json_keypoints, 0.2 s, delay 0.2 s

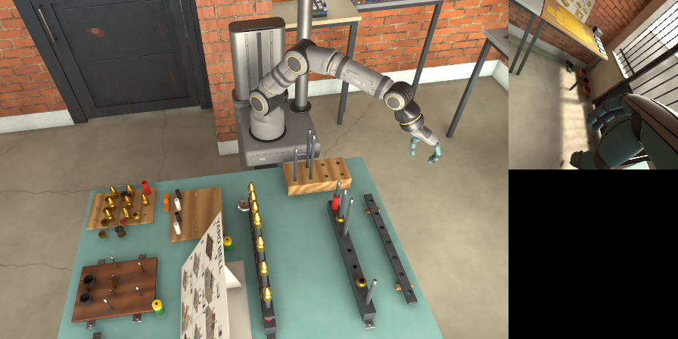R 449 416 231, 1 1 -100, 66 75 2, 40, tips 13 13 105, 20 65 105, 5 65 105. Base. Camera 1203 -145 1070, -68 5 -73, 13 99 -5
{"arm": {"points": [448.5, 414.0, 350.5, 429.5, 393.3, 230.1, 469.1, 438.2, 231.0], "thumb": [12.6, 12.9, 104.7], "index": [20.0, 65.3, 104.9], "middle": [5.5, 65.4, 105.4]}, "base": [0.0, 0.0, 0.000]}

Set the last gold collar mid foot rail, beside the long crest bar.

{"arm": {"points": [440.2, 314.4, 362.9, 418.5, 296.7, 242.5, 463.7, 335.7, 243.4], "thumb": [12.6, 13.2, 104.7], "index": [20.0, 65.9, 104.7], "middle": [5.5, 64.8, 105.0]}, "base": [-0.1, 0.0, 0.000]}
